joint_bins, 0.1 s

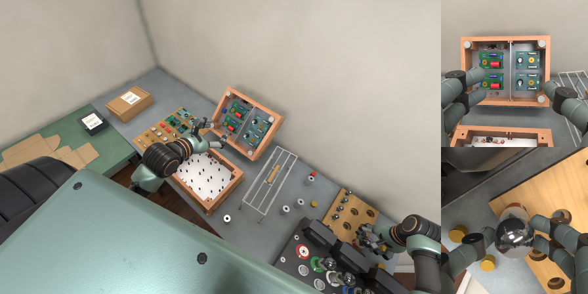R joints 8 27 72 27 -82 -55, 443 -441 895, 0 0 -100, 69 72 0, 35, tips 0 -28 145, 12 24 147, -12 25 147. L joints -26 16 140 14 -44 85, 472 219 1192, 90 -20 -38, -25 -96 -10, 59, tips 0 39 146, 12 -37 147, -12 -37 147. Torso joints 931. Base. Camera 116 30 1681, 50 24 -83, 43 -90 0

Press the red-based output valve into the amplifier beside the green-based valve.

128 128 128 128 128 128 35 128 141 122 128 117 123 128 119 125 128 128 128 128 128 128 120 128 128 128 128 128 128 128 128 128 128 128 128 128
